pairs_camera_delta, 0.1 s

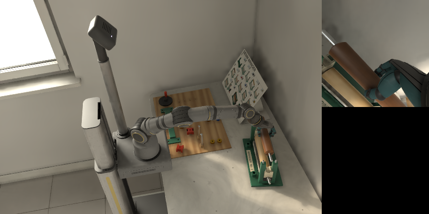R 532 141 1718, 11 73 68, 99 -6 -10, 36, tips 11 12 105, 17 60 105, 3 61 105. Base. Camera 2283, -12 -73 -67

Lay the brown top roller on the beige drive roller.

position x=+3 y=+19 z=+18 rotation rx=-0.9 ry=+0.8 rz=+0.7 grip=-15 thumb thumb_x=+3 thumb_y=+35 thumb_z=-11 index index_x=+0 index_y=-24 index_z=-9 middle middle_x=+0 middle_y=-13 middle_z=-4 | base forward=+0 left=+0 turn_left=+0.0
